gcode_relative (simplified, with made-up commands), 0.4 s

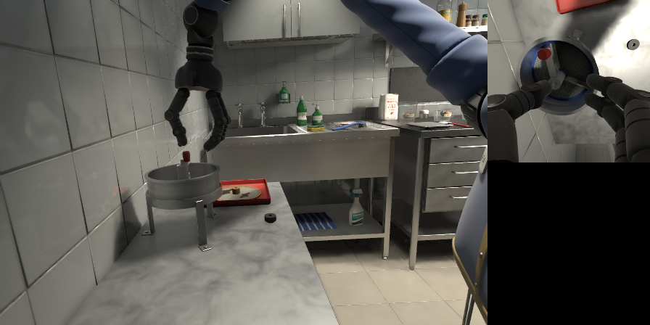R 724 -17 1051, 13 3 -99, -98 -15 -13, 48, tips 0 -36 177, 15 35 178, -15 34 178. Camera 345 583 1147, 39 -89 -22, -92 -39 -5

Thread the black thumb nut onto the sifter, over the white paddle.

G91 G1 X-37.1 Y-20.2 Z-10.2 A-0.5 B-11.6 C11.8 S48.0
